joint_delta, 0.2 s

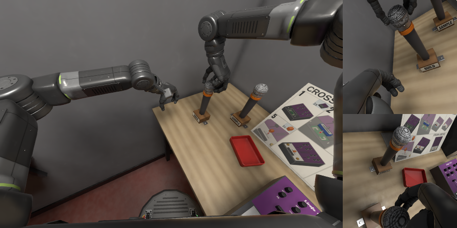R joints 122 21 -128 74 120 -95 164, 521 -191 233, 17 25 -95, -53 -79 -30, 47, tips 16 16 125, 24 78 125, 6 78 125, -10 43 56, -22 42 51. L joints 91 29 -92 102 70 -56 33, 485 -4 154, 0 0 -100, -70 72 0, 57, tips 15 -11 125, 24 -82 126, 6 -83 126, -10 -40 66, -22 -39 59. Torso joints 338. Base. Head -2 49. Camera 78 -3 566, 64 -2 -76, -3 -100 0

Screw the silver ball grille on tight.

R504513510529456514409502t500499500i500501500m500502500r500500500l501499501 L500500500500500500500501t500500500i500500500m500500500r500500500l500500500 E499500
